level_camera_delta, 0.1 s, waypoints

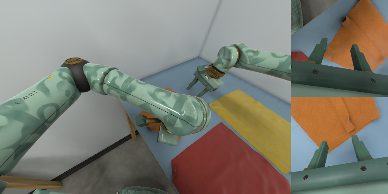R 239 390 373, -35 94 2, -46 -19 87, 52. L 61 384 178, -9 95 29, 23 -27 94, 52. Base. Head 6 49. Camera 1288, 0 75 66, 100 0 0

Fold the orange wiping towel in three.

R504501498498503502500 L503501497500510503500 B500500500 E500495
